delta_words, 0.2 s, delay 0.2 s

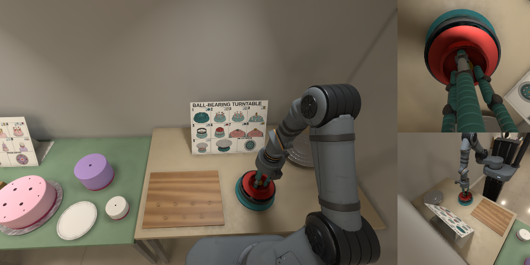R 277 774 414, 0 100 0, -95 0 33, 38. Base. Camera 879, 0 73 68, 100 0 0

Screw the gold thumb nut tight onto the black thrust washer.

R right 0 cw 24 close 13 B500500500
